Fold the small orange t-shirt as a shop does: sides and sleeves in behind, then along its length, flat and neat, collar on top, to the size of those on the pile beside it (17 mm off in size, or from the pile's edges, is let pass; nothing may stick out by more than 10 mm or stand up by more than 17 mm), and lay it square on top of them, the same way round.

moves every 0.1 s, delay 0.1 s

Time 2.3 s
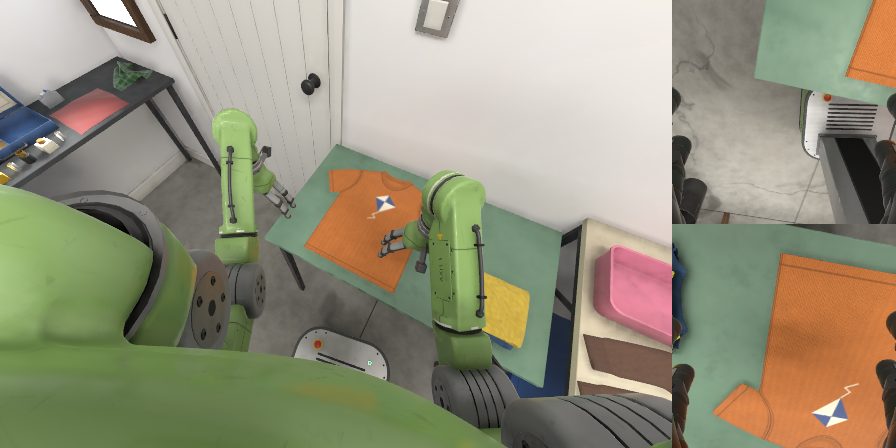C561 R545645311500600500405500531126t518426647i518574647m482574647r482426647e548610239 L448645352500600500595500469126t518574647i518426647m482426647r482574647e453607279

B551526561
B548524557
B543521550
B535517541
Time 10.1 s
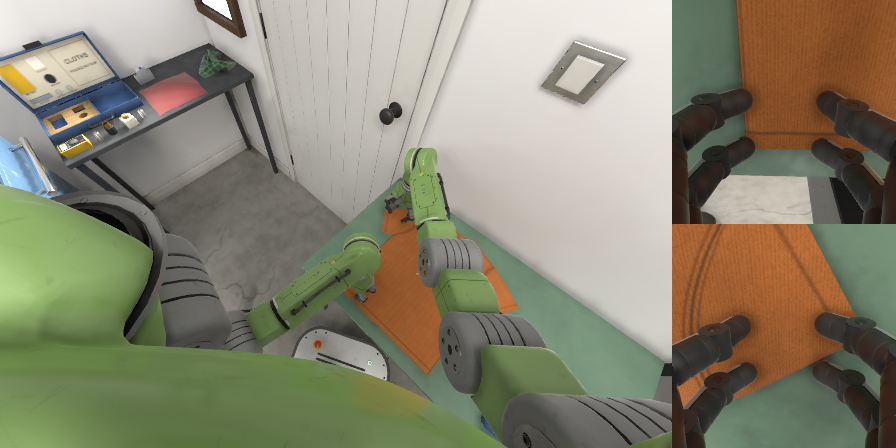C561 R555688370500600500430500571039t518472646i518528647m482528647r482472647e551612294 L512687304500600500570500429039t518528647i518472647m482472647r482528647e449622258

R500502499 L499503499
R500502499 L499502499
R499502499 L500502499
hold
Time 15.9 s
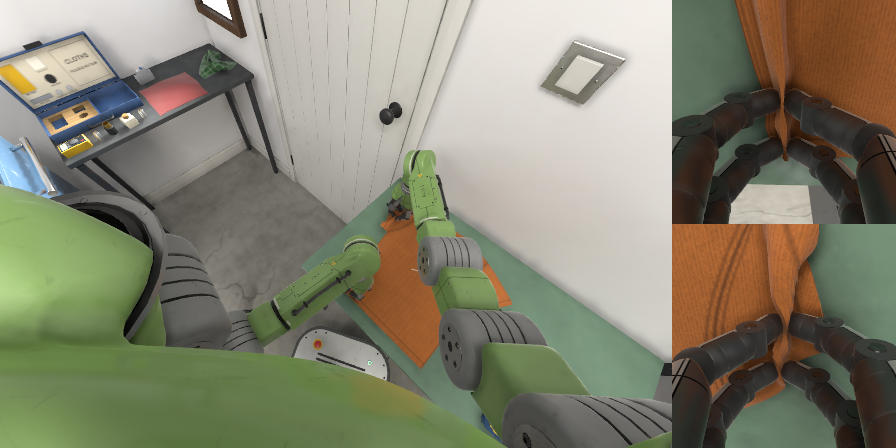C561 R555689370500600500430500571000t519494647i518509647m482505648r482488647e552612294 L512690304500600500570500429000t518506647i518491648m482493648r482509647e449623259

R504490497500501500500 L498494500500501500500
R504487497 L499493500
R504487496 L499492500500501500500
R504486496500501500500 L499491501
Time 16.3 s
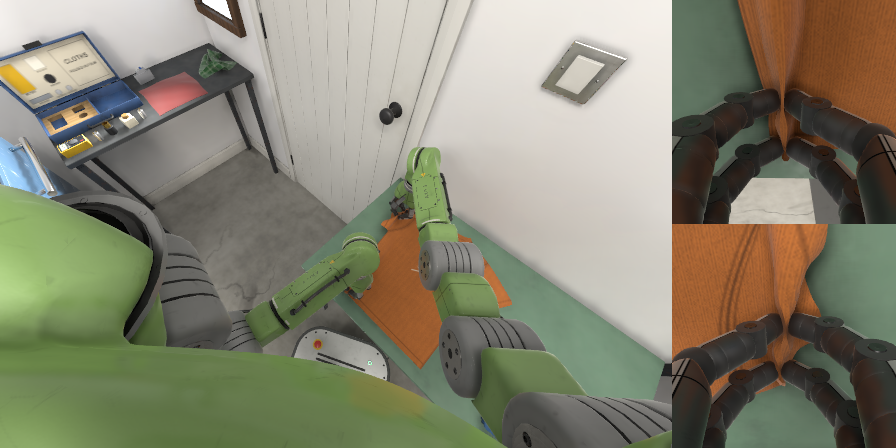C561 R557685369500600501431499572000t518494647i518509647m482505648r482488647e552613292 L511687304500600500569500428000t518506647i518491648m482493648r482509647e449622258

R505486496 L499490502500501500500
R505485497500501500500 L499490502
R506484497 L499490502500501500500
R506484496499502500500 L499489502
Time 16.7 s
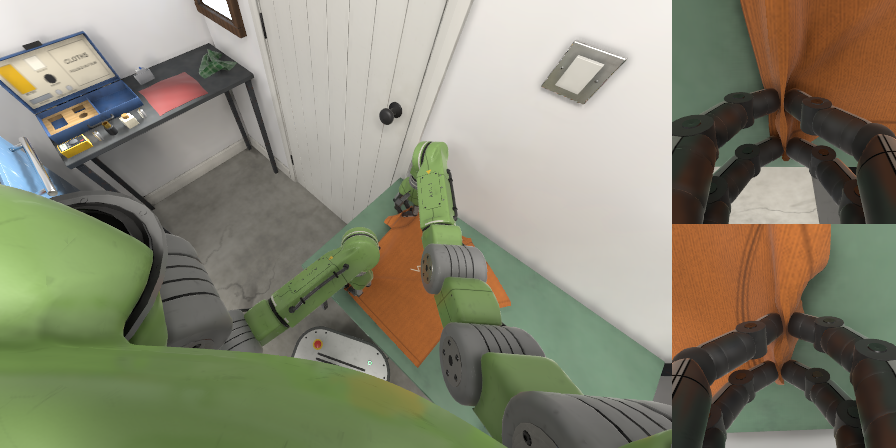C561 R559678368500600501432499573000t518494647i518509647m482505648r482488647e553613290 L511683305500600500568500427000t518506647i518491648m482493648r482509647e449621258

R507483495 L499488502500501500500
R507483495 L500488503500502500500
R508482495500501500500 L499488503
R508481495500502500500 L499487503500501501500
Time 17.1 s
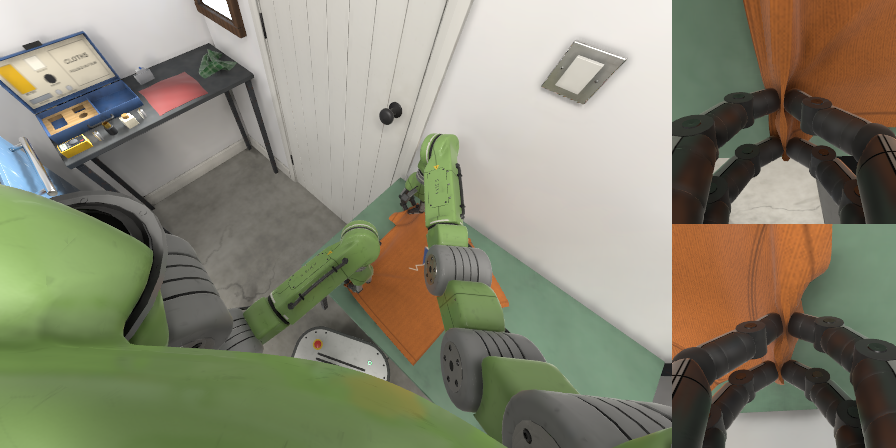C561 R563671366500600500433499574000t518494647i518509647m482505648r482489647e554612289 L510677307500600500567500425000t518506647i518491648m482493648r482509647e450619259

R509481495 L500486503500501501500
R509481495500502499500 L500485504501502500500
R509480494500503500500 L500485505501503500500
R510480494501503500500 L500485505502504500500
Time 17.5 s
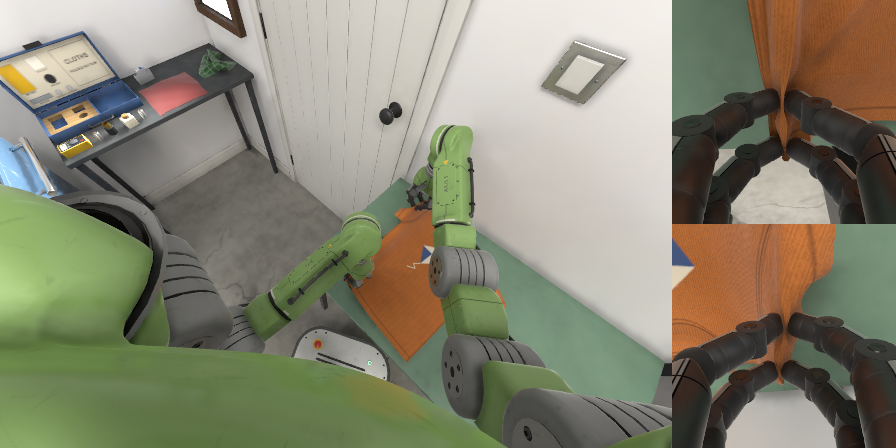C561 R567662364500600501436499577000t518494647i518509647m482505648r482489647e556610287 L510671309500600501564500424000t519506647i518491648m482493648r482509647e451617260

R511480494501504500500 L500484505503504500500
R512479494502506500500 L500483506503505500500
R512480493502506501500 L500483507504506500500
R513480493502506501500 L501483508504506500500
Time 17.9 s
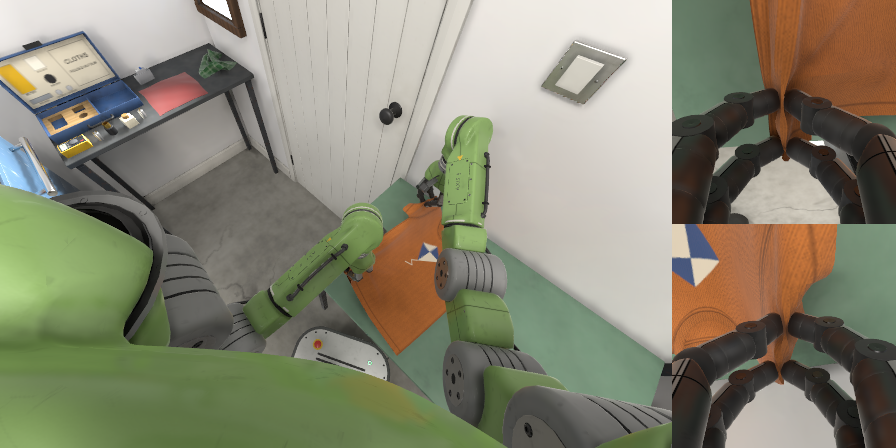C561 R572654362499600504442496581000t518494647i518509647m482505648r482489647e558609285 L510664312501600505558504419000t519506647i518491648m482493648r482509647e452615260

R514480493502506500500 L502483508504506500500e505500504
R513481493502506500500 L503483509504506500500e505501504
R508488495 L501490505
R502495498 L500496501
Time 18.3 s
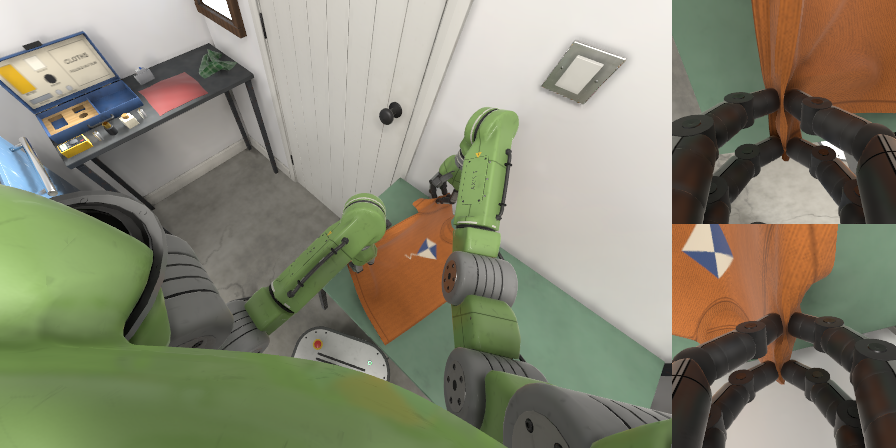C561 R577647359499600507448493585000t518494647i518509647m482505648r482489647e560607283 L511658316501599510552508415000t519506647i518491648m482493648r482509647e453615262

hold
hold
hold
hold
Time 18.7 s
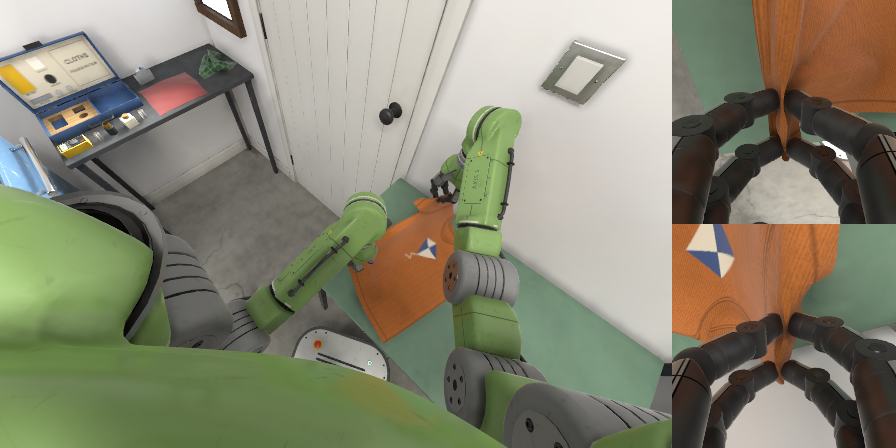C561 R577647359499600507448494585000t518494647i518509647m482505648r482489647e560607283 L511658316501599510552508415000t519506647i518491648m482493648r482509647e453615261

hold
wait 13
R506490496501503500500 L502491504502503499500
R513482493503506501500 L503483509504506499500e506501505
R516478491503507501500 L504480511504507500500e509503508
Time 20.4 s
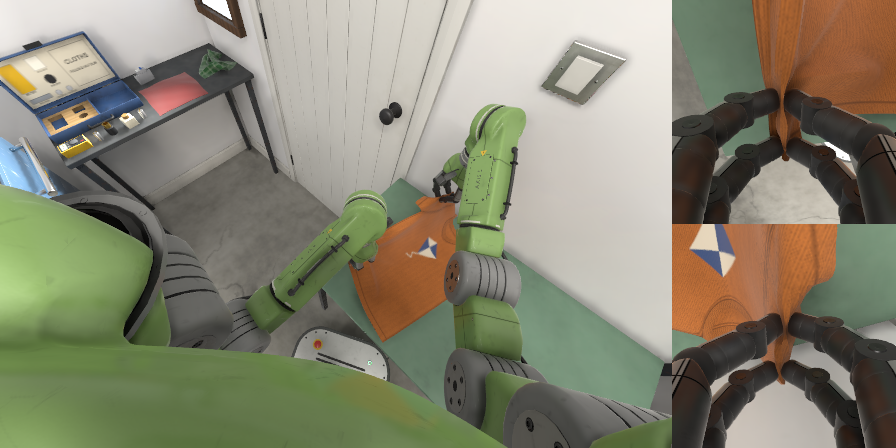C561 R580643358499600509452492587000t518494647i518509647m482505648r482489647e561606282 L512654318503599513549510413000t519506647i518491648m482493648r482509647e455615262

R516478491502507501500 L505481511504507500500e510502509
R516478491502507500500 L506480512505507500500
R514478491503507500500 L505480512505507500500
R514477491505508501500 L505479511506507500500
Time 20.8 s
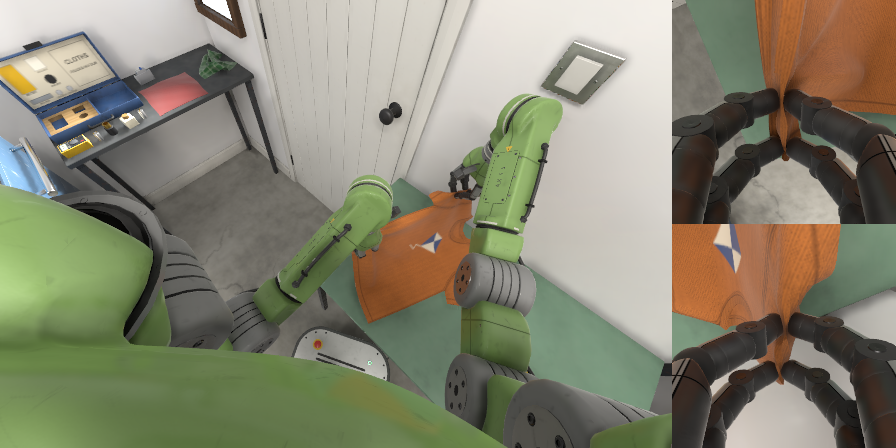C561 R586633355500599513461488591000t518494647i518509647m482505648r482489647e564603279 L515646324504598519539516409000t519506647i518491648m482493648r482509647e458615266

R514477490506508501500 L506478511507508500500
R515477489506508500500 L507478512507508500500
R516477489507509500500 L508477513507509499500
R516477490508509500500 L508477513508509499500
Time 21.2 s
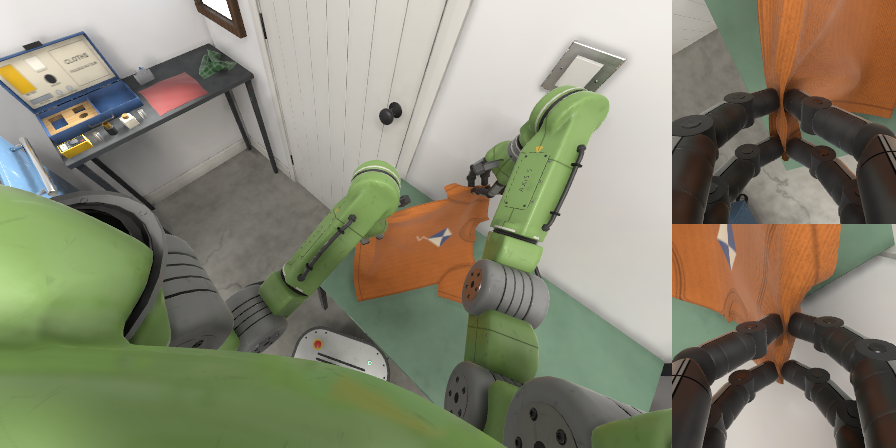C561 R593624351501597523473478594000t518494647i518509647m482505648r482489647e567603275 L518636330508596528528525407000t519506647i518491648m482493648r482509647e462613269

R515477490508509501500 L509477514508509500500
R515477489508509501500 L510477514508509500500
R515477489508509500500 L510477514508509499500
R514477489508509500500 L510477514508509499500
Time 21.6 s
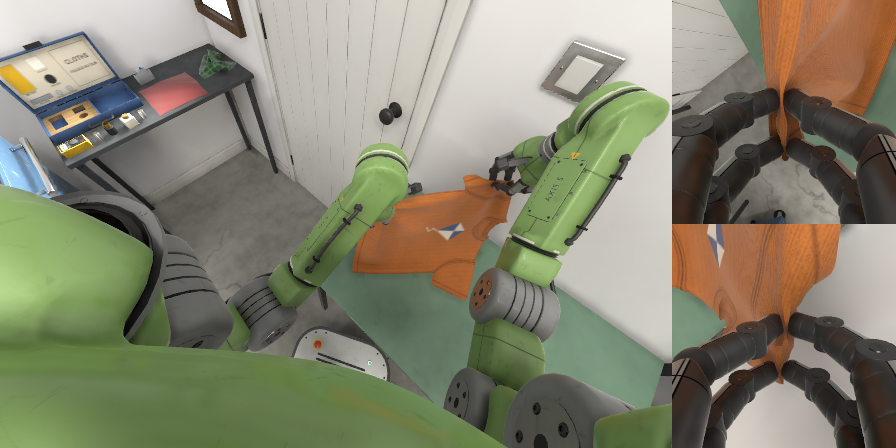C561 R600614347505593535486466593000t518494647i518509647m482505648r482489647e569603271 L523627337513592537515535408000t519506647i518490648m482493648r482509647e466613272

R513478489508509500500 L510477514509508500500
R513479489508509500500 L511478514508508500500
R512479489508509501500 L512478514508509499500
R511480489508509500500 L512479514508509499500
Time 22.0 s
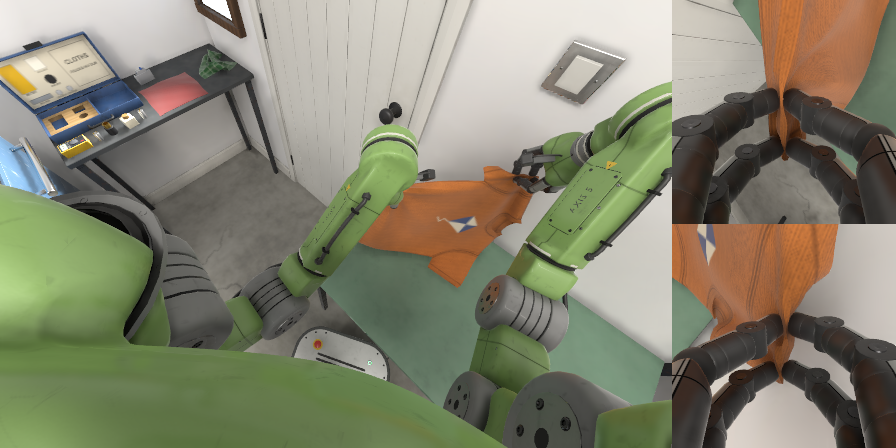C561 R606604343509588546499454589000t518494647i518509647m482505648r482489647e571604269 L528617344518587546504546411000t519506647i518490648m482493648r482509647e471612277

R510480489508509499500 L512480514507509500500
R509481489507509499500 L512481514506508500500
R508481489507509499500 L513481513505508500500
R508481489507509499500 L513480513505508500500
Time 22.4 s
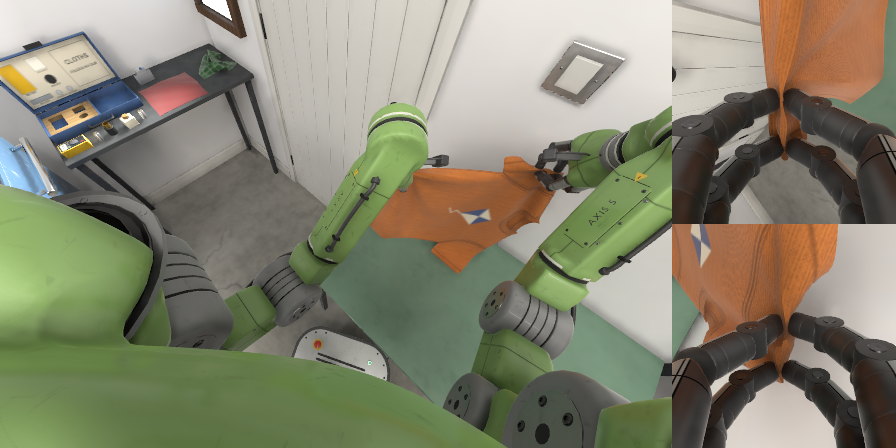C561 R611596338517582554510444582000t518494647i518509647m482505648r482489647e573605267 L534609350524583551492554416000t519506647i518490648m482493648r482509647e477610282

R508481489507508499500 L513481514505508500500
R507482490507508499500e498496490 L513482514505508500500e515496516
R507483490507508499500e496497491 L512482513505508501500e515496515
R507483491507508498500e500500495 L512483513505508501500e511493513
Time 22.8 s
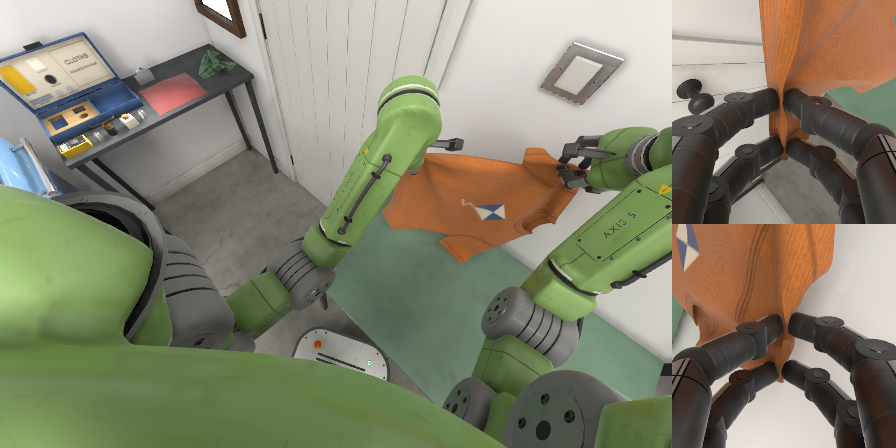C561 R615589334525576560519436574000t518494647i518509647m482505648r482489647e573605263 L541601357529580553482559421000t519506647i518490648m482493648r482509647e483607288

R506484492507508498500 L513485513505508500500
R505486492507508499500 L513485513504507500500
R505488492507507499500 L512487513504507500500
R505489493506507499500 L512488512504507500500
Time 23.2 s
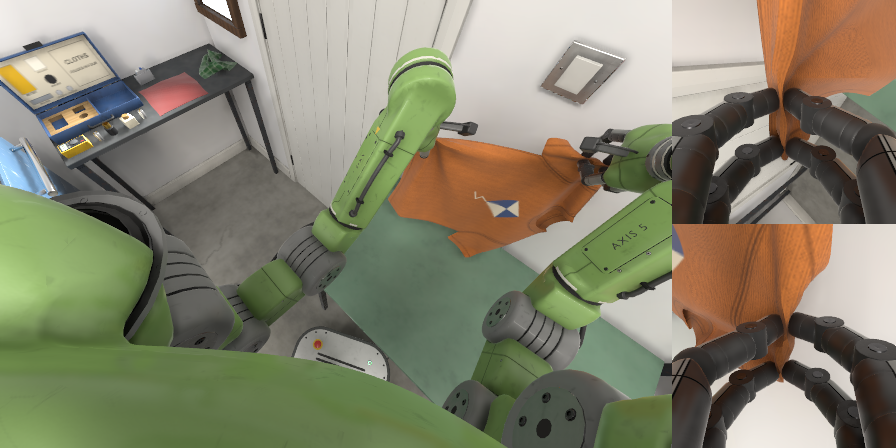C561 R618582331534569564525428564000t518494647i518509647m482505648r482489647e573606262 L547595363535577554473563427000t519506647i518490648m482493648r482509647e487603293

R503489494506507499500 L511489512504507500500
R502490495505507499500 L511491512504507500500
R502491496503506499500 L511492511503506500500
R502492496502506500500 L510492510502505501500
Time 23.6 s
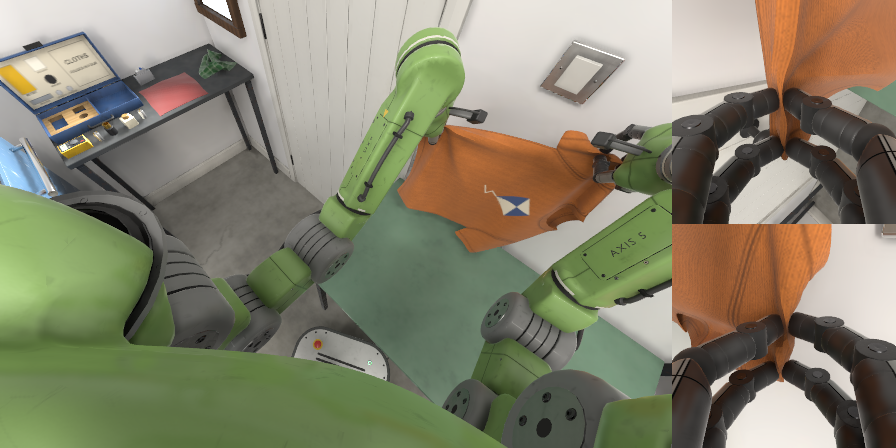C561 R621578329541564565530423557000t518494647i518509647m482505648r482489647e573607263 L553591368539575554465566434000t519506647i518490648m482493648r482509647e491600298

R502493496502506500500 L510493510502505501500
R503493497501505500500 L511493510502505501500
R502493498501505500500 L510494510501505501500
R502494498501505500500 L509494509501505500500
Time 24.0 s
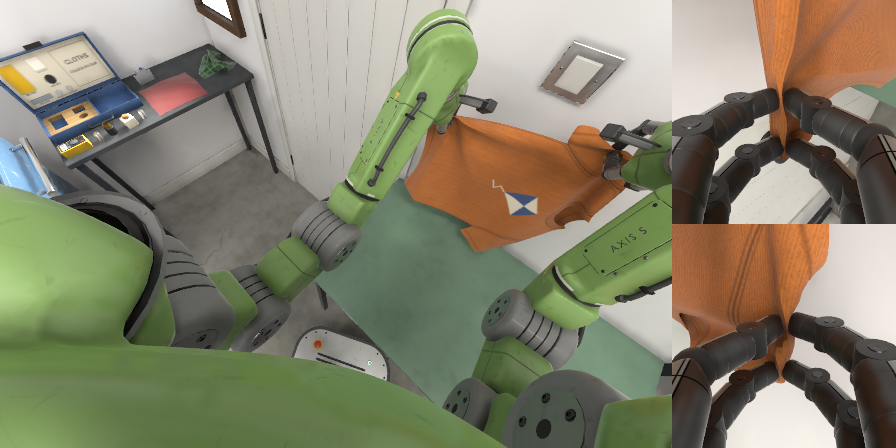C561 R622575328546563562535422552000t518494647i518509647m482505648r482489647e573606264 L558588373541575552459566438000t519506647i518490648m482493648r482509647e494596302

R502495498501505500500 L509495509502504500500
R501496498501504500500 L509495508502504501500
R501496498501504500500 L509495507501504501500
R501496499501504500500 L508496507501504501500
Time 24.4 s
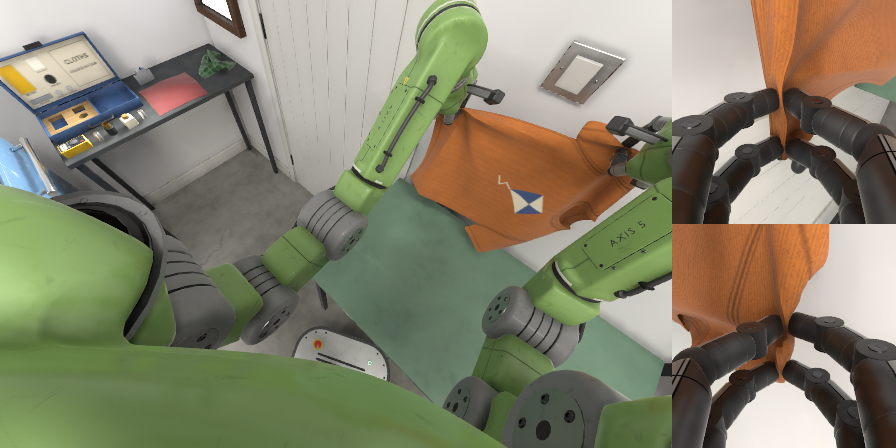C561 R624574328550562560538422549000t518494647i518509647m482505648r482489647e573605265 L563586377543575551454567441000t520506647i518490648m482493648r482509647e496593305

R501496499501504500500 L507496506501504500500
R501497499501504500500 L506497506501503500500
R500497499501503500500 L506497506501503500500
R500497499501503500500 L506498505501503501500
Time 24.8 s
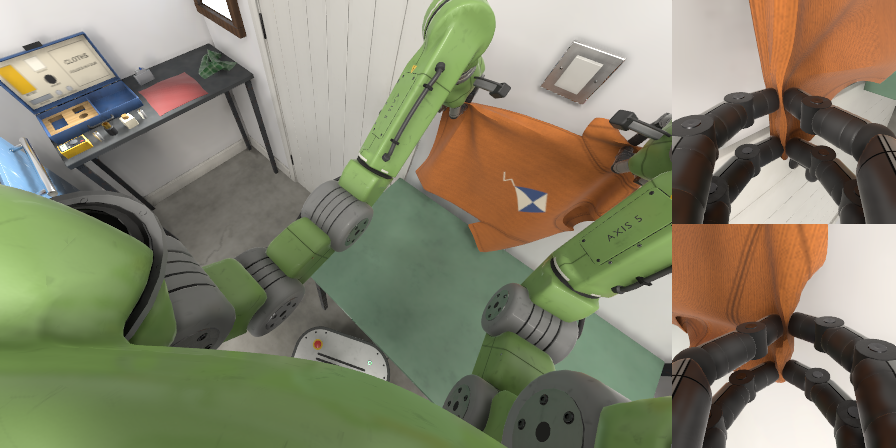C561 R625573328553562558541421546000t518494647i518509647m482505648r482489647e573604266 L567586380545574549450567444000t520506647i518490648m482493648r482509647e498590308

L505498504501502500500
R499499499500501500500 L502499502501501500500
R499499499500501500500
hold
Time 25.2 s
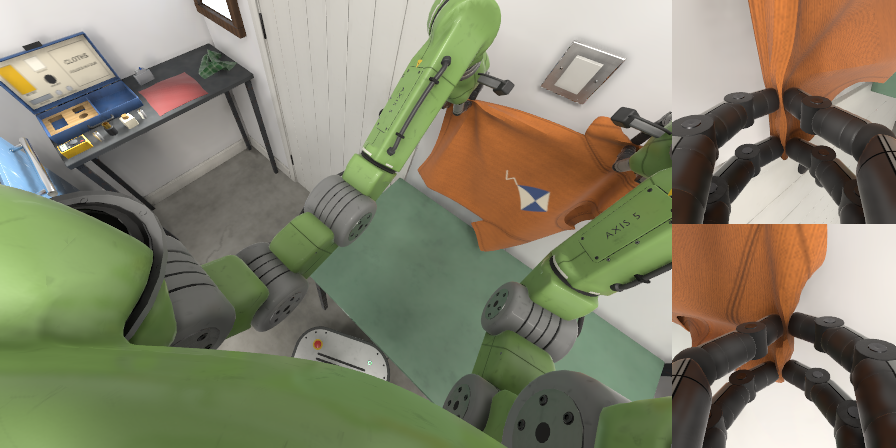C561 R625573328554562557543421545000t518494647i518509647m482505648r482489647e573604266 L569585382546574549449567446000t520506647i518490648m482493648r482509647e499589309

hold
hold
hold
R498499499 L498499499
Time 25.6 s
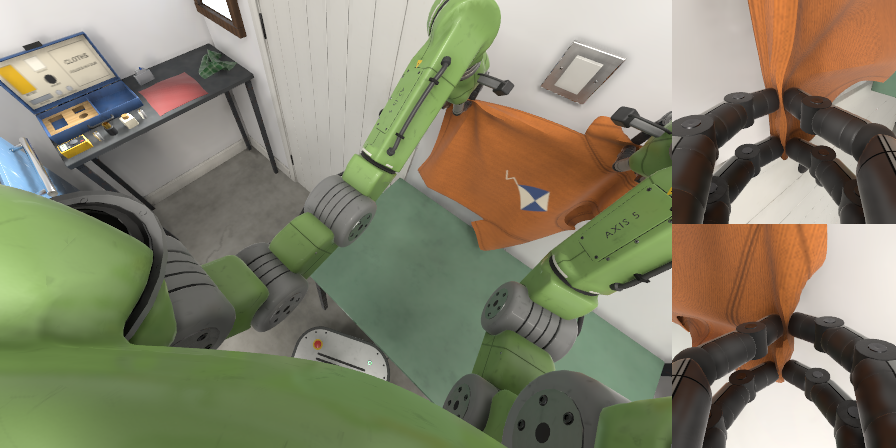C561 R625573328554562557543421545000t518494647i518509647m482505648r482489647e573604266 L569585382546574549449567446000t520506647i518490648m482493648r482509647e499589309

R497499499 L497499499
hold
hold
hold
hold
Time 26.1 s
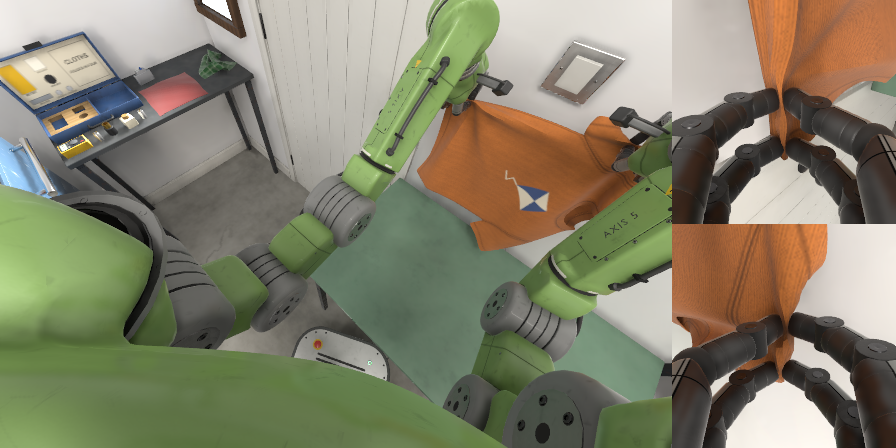C561 R625573328554562557543421545000t518494647i518509647m482505648r482489647e572604266 L568585382546574549449567446000t520506647i518490648m482493648r482509647e499589309

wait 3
R498498500 L497499500 B500500499
R497498502 L496499501 B499501498
R497499505500499500500 L495499503 B498502495
R496499507500498500500 L493499504500499500500 B498502493
R495498508501498500500 L492498505500498500500 B497502492
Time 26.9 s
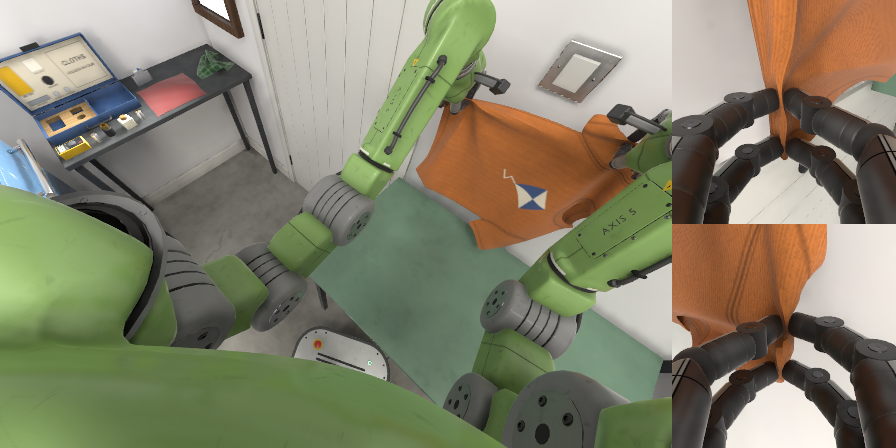C561 R624573330553562558542422546000t518494647i518509647m482505648r482489647e572604267 L567585383545574549449567446000t520506647i518490648m482493648r482509647e498589309

R495498510501498500500 L491499507500498500500 B497503490
R494499513500498500500 L490499508500497500500 B496504488
R493499515500497499500 L488499509500497500500 B495504486
R492499516501496499500 L486499510500497500500 B495504485
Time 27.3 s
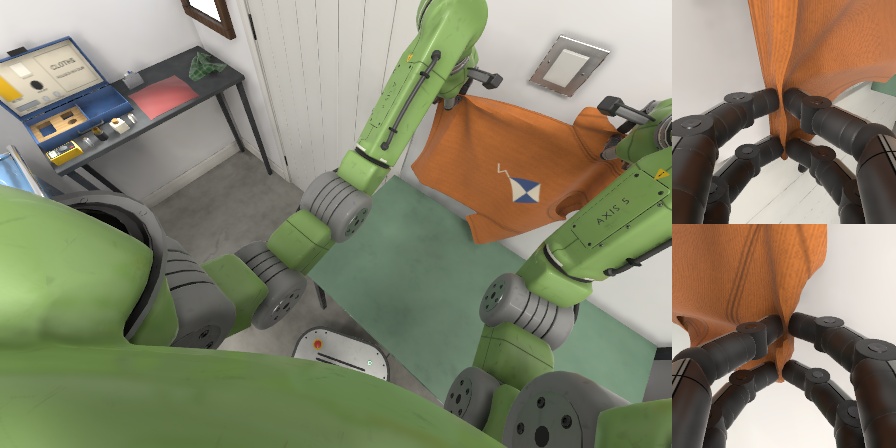C561 R623573336551562559540421547000t518494647i518509647m482505648r482489647e572603270 L563585387543575551451567444000t520506647i518490648m482493648r482509647e497588311

R491498517501496500500 L486499510500497500500 B495505483
R491499519500497500500 L485499511500496500500 B494506481
R490499521500496500500 L483500512500496500500 B493506480
R489498521501496500500 L482499512501496500500 B493506480
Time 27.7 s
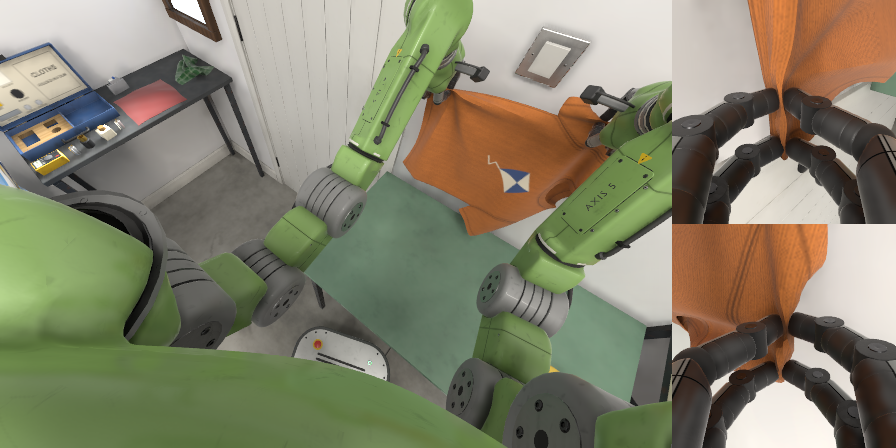C561 R619573345548562562538421549000t518494647i518509647m482505648r482489647e572603275 L557585392540575553455567441000t520506647i518490648m482493648r482509647e494588313

R488498521501496500500 L482499512501495500500e496502507 B493507479
R487499522500495500500e497496510 L481499513500495500500e495502509 B493507477
R487499524500495500500 L480499514500495500500 B492507477
R487498524501495500500 L479498513500495500500 B492507477
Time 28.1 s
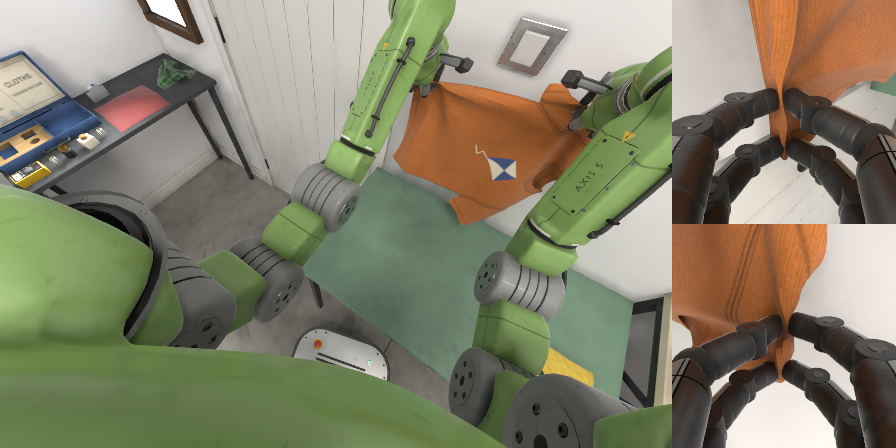C561 R615572355544562565534422552000t518494647i518509647m482505648r482489647e571600280 L549585399536574556459567438000t520506647i518490648m482493648r482509647e492588316

R486499523501495500500 L479500512500495500500 B492507476
R485499523501495499500 L478499512500495500500 B492507476
R485499523501495499500 L479499512500495500500 B492507476
R485499522501495500500 L478499512501496500500 B492507476
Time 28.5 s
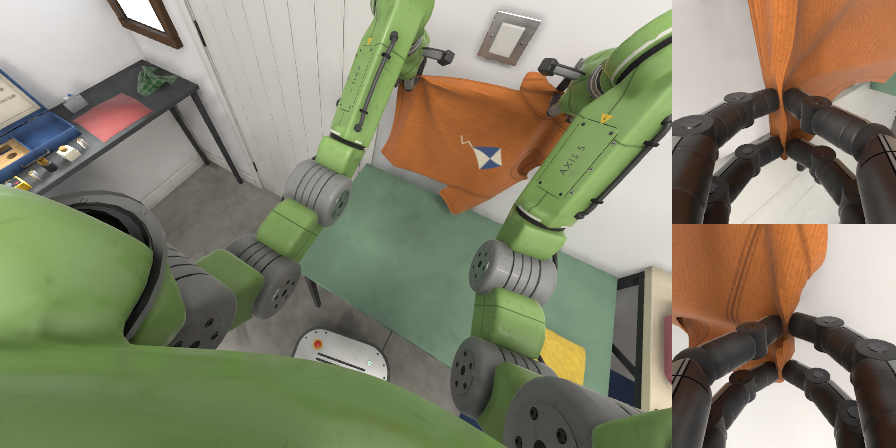C561 R609572366539561569530421554000t518494647i518509647m482505648r482489647e569599285 L540585405532575558464567435000t520506647i518490648m482493648r482509647e489588318

R485499522500495500500 L478499511501496500500 B492507476
R485499521500495500500 L479499510500495500500 B493507477
R484498520501495500500 L480499510500495500500 B493507478
R485499520501496500500 L480499509500495500500 B493507479
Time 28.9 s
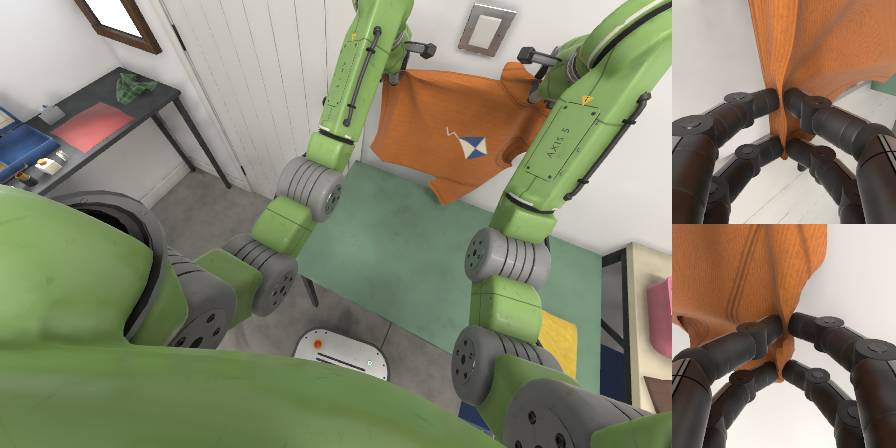C561 R602572376534562571526421556000t518494647i518509647m482505648r482489647e567597290 L532585410528574561468567433000t520506647i518490648m482493648r482509647e486588320

R485499518501496500500 L481499508500496500500 B493506480
R485498516501496500500 L481499507500496500500 B493506480
R487499515500496500500 L483499506500496500500 B494506482
R488499514500496500500 L485499505500497500500 B495505483
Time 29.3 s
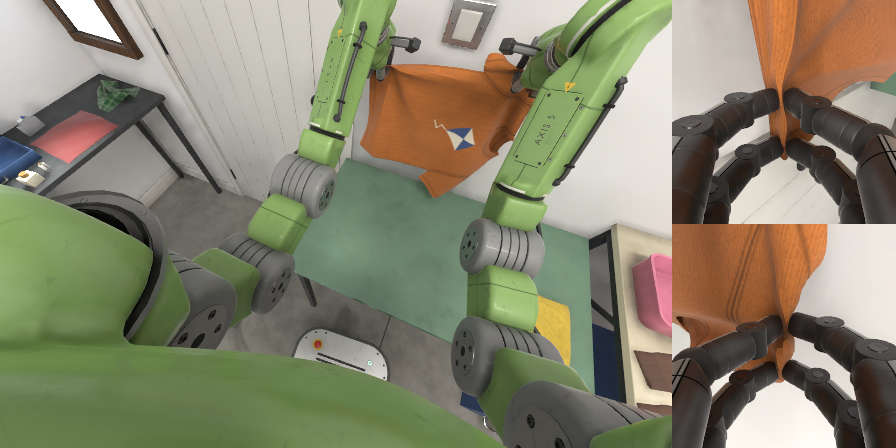C561 R596572385529562573523421557000t518494647i518509647m482505648r482489647e565595293 L524585414524574562473567431000t520506647i518490648m482493648r482509647e483588321

R489499513501497500500 L485500506500497500500 B495504484
R490499511501497500500 L487500505501497500500 B495504486
R491499509 L489499503501498500500 B496504488
R491499507500498500500 L490498502500498500500 B497503490
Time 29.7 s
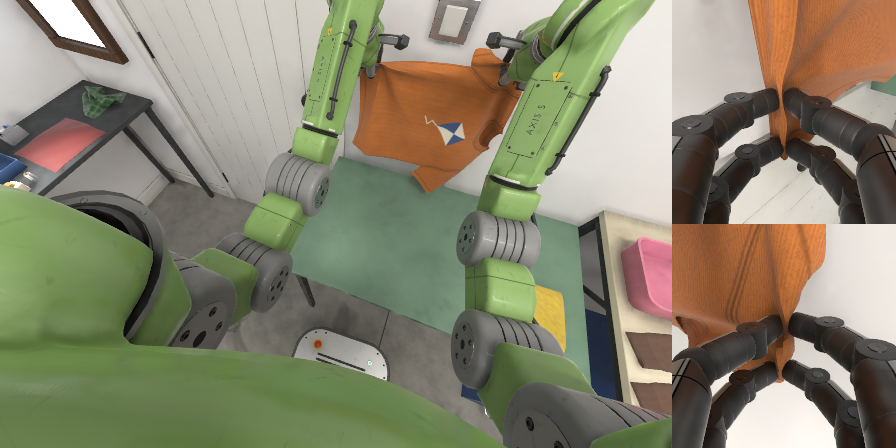C561 R592572390526561574520421558000t518494647i518509647m482505648r482489647e563593296 L518585416522574563476567430000t520506647i518490648m482493648r482509647e480588322

R493499506500498500500 L491499502 B497502492
R495499504 L494499501500499500500 B497502494
R497499502501499500500 L496499500 B498502495
R498499500
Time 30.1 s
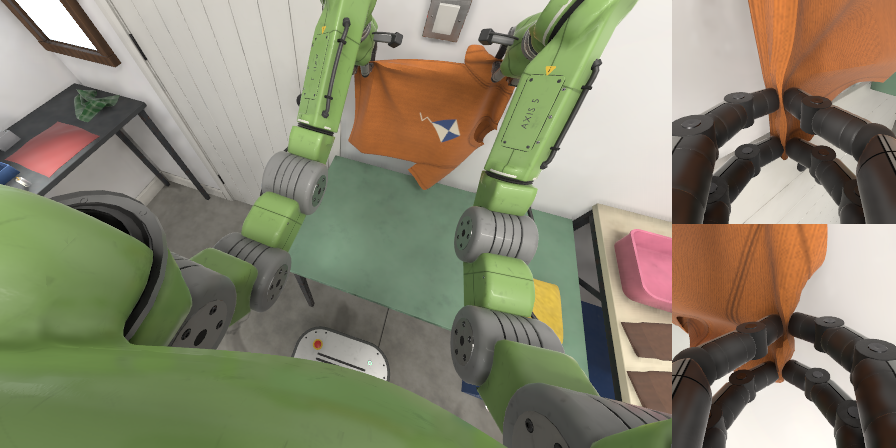C561 R590572393525561575519421558000t518494647i518509647m482505648r482489647e563592297 L515585417521574564477567429000t520506647i518490648m482493648r482509647e479587322

hold
hold
hold
hold
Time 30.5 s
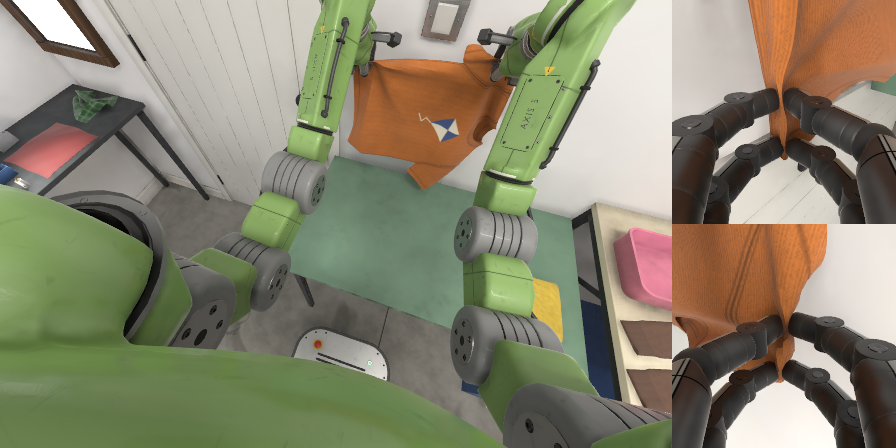C561 R590572393525561575519421558000t518494647i518509647m482505648r482489647e563592297 L515585417521574564477567429000t520506647i518490648m482493648r482509647e479587322

L499499498
hold
hold
hold
